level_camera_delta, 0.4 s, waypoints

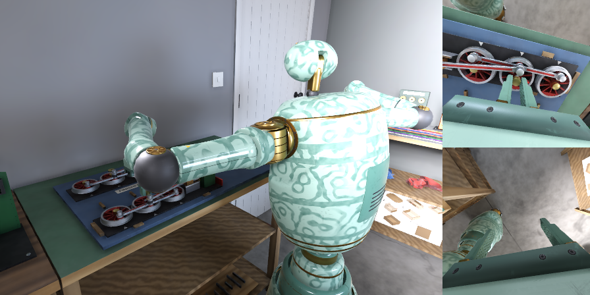R 623 376 1293, 0 100 2, 88 -1 48, 98. L -234 426 780, 1 100 0, -72 0 -70, 16. Base. Camera 508, 0 33 94, 100 -1 0

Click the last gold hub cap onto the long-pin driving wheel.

R500500500 L500514499500500500484 B500500500
